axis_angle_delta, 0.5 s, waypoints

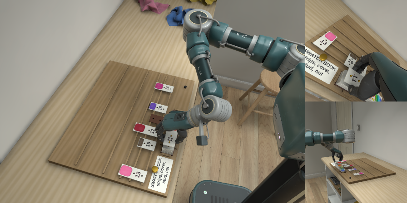R 407 26 80, 0 -1 -100, 100 -10 0, 35, tips 14 22 124, 23 72 125, 6 72 125, -10 43 56, -22 42 51. Base. Camera 442 506 815, 6 -65 -75, -98 -17 7

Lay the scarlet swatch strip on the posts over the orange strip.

position: 0.0 0.0 -1.4; gripper: 2.0; thumb: 0.2 1.7 -0.4; index: -0.1 -0.7 -0.2; middle: -0.1 -0.8 -0.3; ring: 0.0 -0.1 0.0; little: 0.0 0.0 0.0
